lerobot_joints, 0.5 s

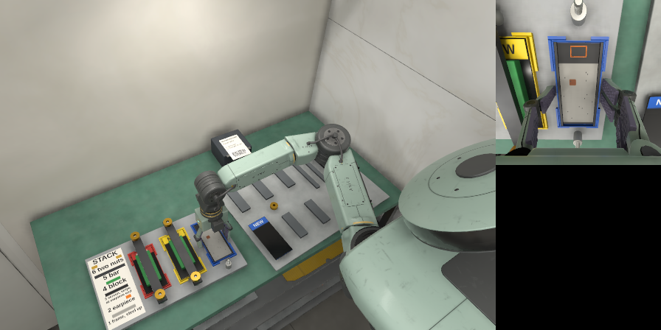R joints 29 105 -92 115 -77 82 87, 612 213 29, 0 0 -100, -3 -100 0, 78. Torso joints 587. Base. Camera 62 479 1021, 56 -39 -73, -53 -84 4
{"j1.pos": 29.4, "j2.pos": 104.7, "j3.pos": -91.7, "j4.pos": 115.5, "j5.pos": -77.3, "j6.pos": 82.1, "j7.pos": 86.9, "grip.pos": 65, "t1.pos": 587.1, "forward.pos": 0.0, "left.pos": 0.0, "turn_left.pos": 0.0}

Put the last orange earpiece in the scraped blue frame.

{"j1.pos": 30.4, "j2.pos": 105.6, "j3.pos": -88.6, "j4.pos": 115.2, "j5.pos": -75.2, "j6.pos": 84.5, "j7.pos": 86.2, "grip.pos": 62, "t1.pos": 589.2, "forward.pos": 0.0, "left.pos": -0.1, "turn_left.pos": 0.0}
